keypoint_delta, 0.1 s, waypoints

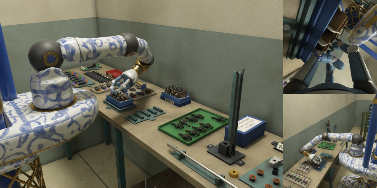R -148 475 1235, -66 52 -54, -39 -85 -35, 22, tips 0 26 99, 14 7 145, -14 6 144. Base. Camera 539, -1 37 93, 100 4 0

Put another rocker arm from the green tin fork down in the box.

R500499500498497499502504502t500500498i499500501m501500500 B500501500
